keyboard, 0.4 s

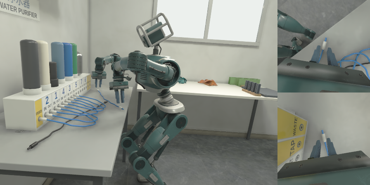R -313 315 1463, -10 96 25, 91 -1 42, 21. L -91 317 1065, 15 97 -21, -77 -2 -64, 23. Base. Camera 363, 2 23 97, 100 -7 0

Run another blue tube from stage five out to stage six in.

R> a2 f28 w7 k1 q1 L> d1 f27 s6 e2
